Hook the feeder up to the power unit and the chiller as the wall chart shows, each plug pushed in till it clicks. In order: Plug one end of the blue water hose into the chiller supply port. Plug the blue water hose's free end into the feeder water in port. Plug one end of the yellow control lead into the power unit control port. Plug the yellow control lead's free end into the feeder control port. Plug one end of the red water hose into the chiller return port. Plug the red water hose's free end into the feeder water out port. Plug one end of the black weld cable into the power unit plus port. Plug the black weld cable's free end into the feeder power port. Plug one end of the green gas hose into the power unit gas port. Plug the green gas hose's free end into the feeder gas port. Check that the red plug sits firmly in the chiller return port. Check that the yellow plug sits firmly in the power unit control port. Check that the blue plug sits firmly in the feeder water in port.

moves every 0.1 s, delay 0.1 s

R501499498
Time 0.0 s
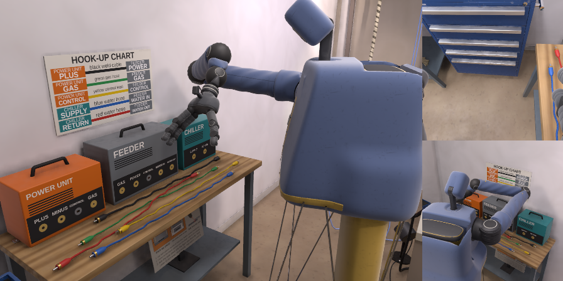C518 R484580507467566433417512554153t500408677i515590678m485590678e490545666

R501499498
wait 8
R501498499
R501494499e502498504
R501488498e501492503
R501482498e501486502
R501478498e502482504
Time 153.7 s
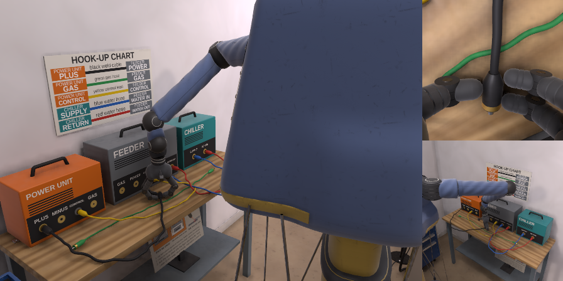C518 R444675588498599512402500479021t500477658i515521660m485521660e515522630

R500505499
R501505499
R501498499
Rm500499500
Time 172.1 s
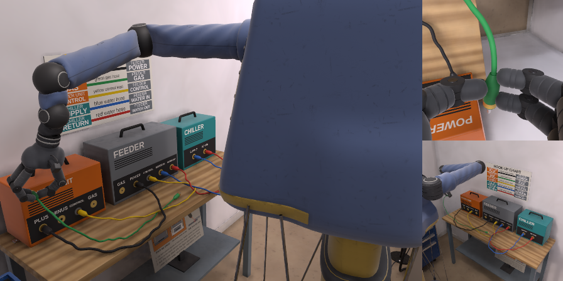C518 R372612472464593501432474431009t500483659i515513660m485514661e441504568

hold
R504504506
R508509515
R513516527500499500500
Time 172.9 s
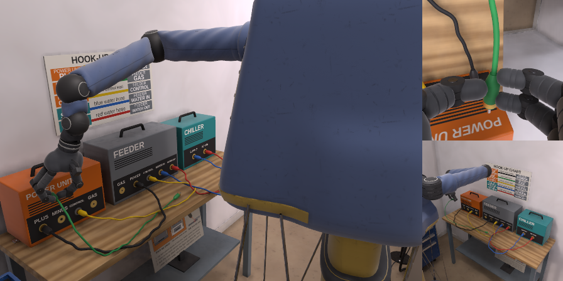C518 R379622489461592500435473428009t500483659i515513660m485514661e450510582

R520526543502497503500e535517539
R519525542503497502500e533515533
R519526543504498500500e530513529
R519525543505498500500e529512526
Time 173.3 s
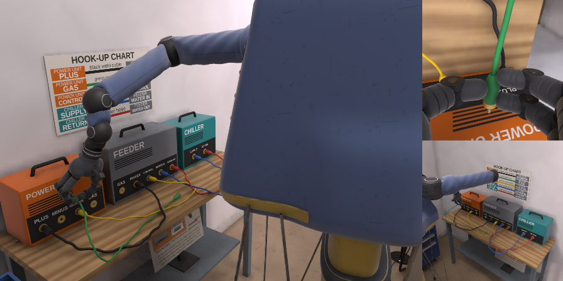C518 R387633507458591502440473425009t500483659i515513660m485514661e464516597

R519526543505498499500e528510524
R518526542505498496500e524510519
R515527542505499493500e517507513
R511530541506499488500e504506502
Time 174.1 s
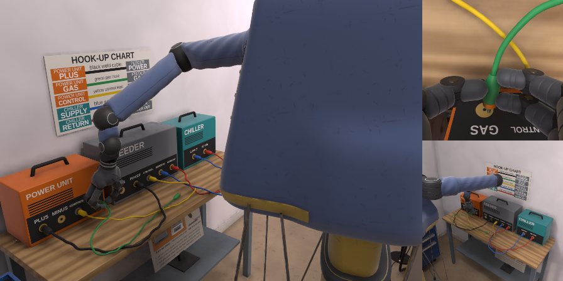C518 R396659542478597513440497420009t500483659i515513660m485514661e474522606

R494514507t500515491i500488493m500486492
R497506503
Rt500512493i500490495m500488494
Rt500511494i500491496m500489495
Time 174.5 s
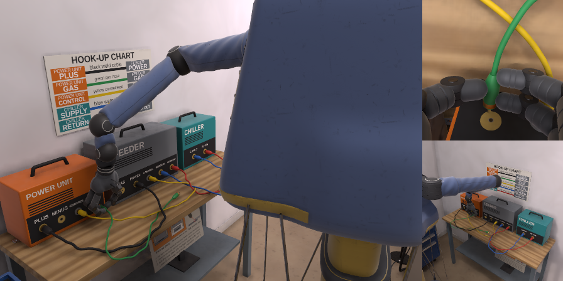C518 R394664545481597514440500420009t500483659i515513660m485514661e472526604

hold
Ri500491495
hold
hold
R498498500500499500500
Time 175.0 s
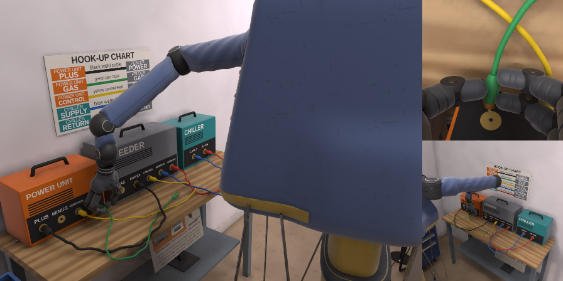C518 R394664545481597515440500420009t500483659i515514661m485514661e472526604

R496497501500497499500
R495497501500496499500
R495497501500497499500
R496498501501498500500
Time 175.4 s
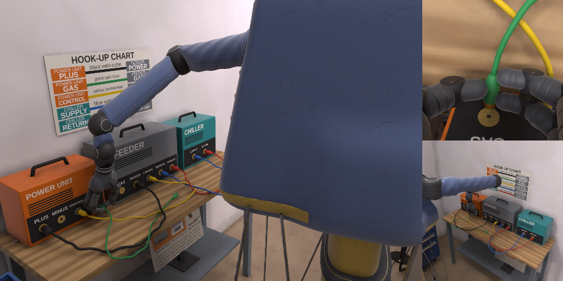C518 R393664546481597514443501418009t500483659i515514661m485514661e472525604

R496498502
R496498502
R495498503
R495498502
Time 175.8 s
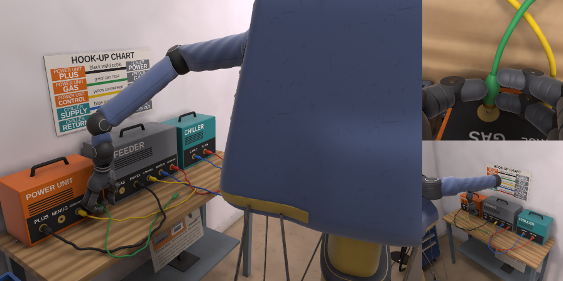C518 R391664547481597514444501417009t500483659i515514661m485514661e471525603

R495498502t500512493i500490495m500489494
R495498503t500513492i500489494m500488493
R495499503t500515491i500488493m500486492
R494498503
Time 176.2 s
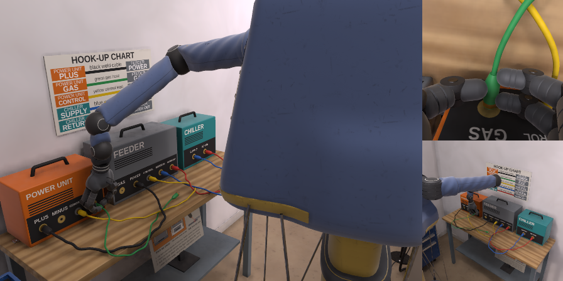C518 R389664548481597514444501417009t500483659i515513661m485514661e471525603

R493498504
R492498505i500487493
R492499505
R491498505e498497499
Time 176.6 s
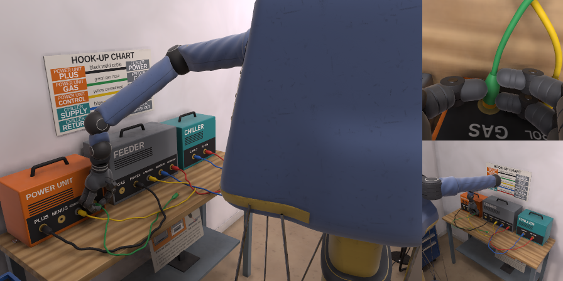C518 R388664549482597514444501417009t500483659i515513660m485514661e471525603

R500499499500500500500e500500500
Re502504501
hold
hold
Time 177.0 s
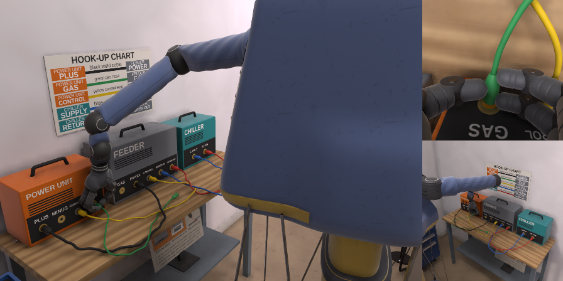C518 R388664549482597514444501417009t500483659i515513660m485514661e471525603

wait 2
R501498498
hold
Rt500514492i500489494m500487493
R502499498t500513493i500490495m500488494
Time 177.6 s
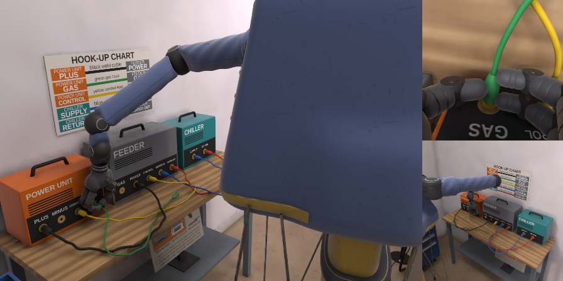C518 R388664549482597514444501417009t500483659i515513660m485514661e471525603

Rt500511494i500491496m500489495
Rt500512493i500490495m500489494
R501498499t500513492i500489494m500488493
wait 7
Rt500513493
Rt500506497i500495498m500494497
Rt500499500i500500501m500500501
Rt500498500i500502500m500502500
Rt500497500i500503500m500503500
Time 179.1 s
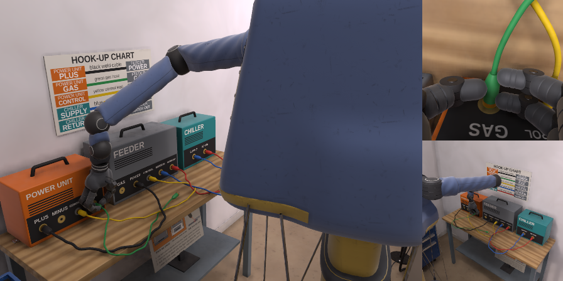C518 R388663549482597514445501417011t500482659i515514661m485514662e471525603

Rt500496499i500504499m500504499
R500499499t500492499i500509499m500510499
Rt500494500
Rt500497500m500506499
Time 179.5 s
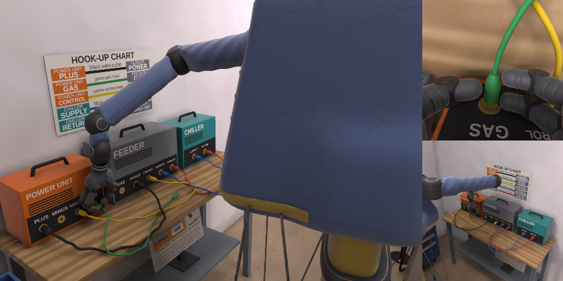C518 R388664549482597514444501417024t500475659i515521660m485522661e471525603

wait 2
Rm500499500
hold
R505494497
R511487495500501501500
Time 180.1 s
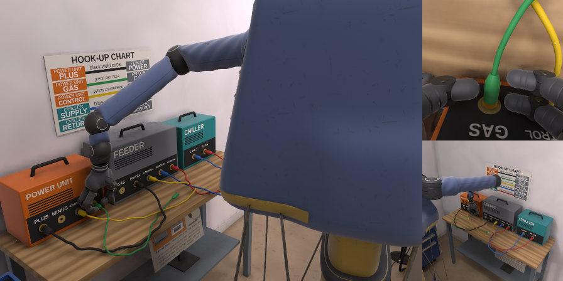C518 R388664549482597514444501417028t500474659i515524660m485524660e471525603

R519481497499506502500
R527480502499512504500
R532482507498515508500
R534487511497515511500e541500530
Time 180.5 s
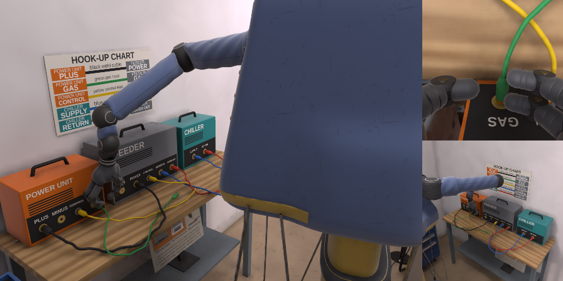C518 R397656549478596515435497424028t500474659i515524660m485524660e477523608

R534491514496514512500
R534494516495515512500
R534496518495515510500
R536497520495517508500e551507525
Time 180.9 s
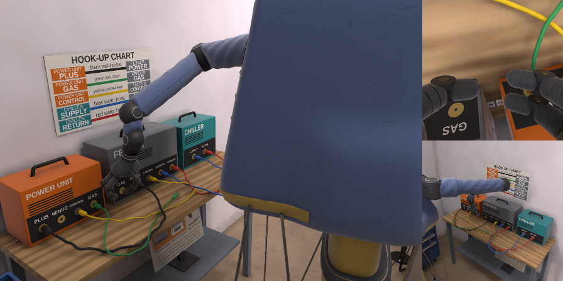C518 R410653556466593515422481440028t500474659i515524660m485524660e495524621

R536498521495518506500e546503521
R537499522495519504500e544502519
R536499522495519502500e540501516
R536499522495519501500e539501514
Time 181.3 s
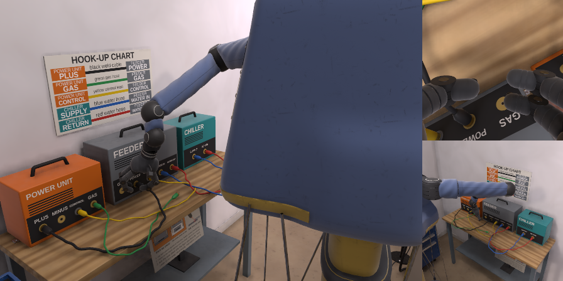C518 R425653565463591518412471464028t500474659i515524660m485524660e514525629

R536500522495519501500e539500513
R536500522496519501500e537500511
R533501521496518498500e527498507
R530502519497518495500e512496503
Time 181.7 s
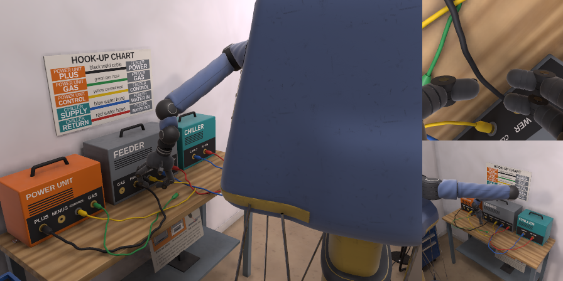C518 R441653575467592521406468491028t500474659i515524660m485524660e529525634

R525504517498518492500
R523507515498518490500
R522510514498518489500
R522513514499517489500
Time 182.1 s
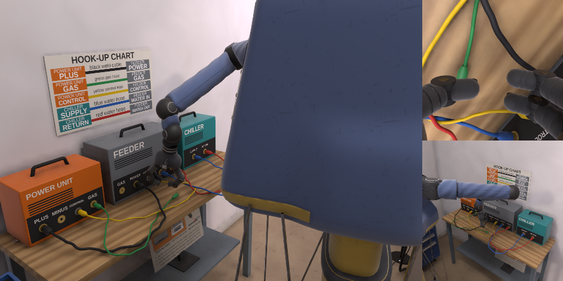C518 R452656582482596524404478517028t500474659i515524660m485524660e531524635

R519516512500516490500
R515518509500515493500
R510518505500511496500
R508517504e498507498
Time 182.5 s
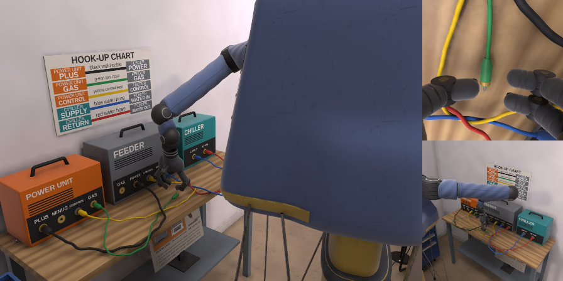C518 R459663588499597525409489539028t500474659i515525660m485524660e527527633

R504510501
R502503500
R500499498500501500500
hold
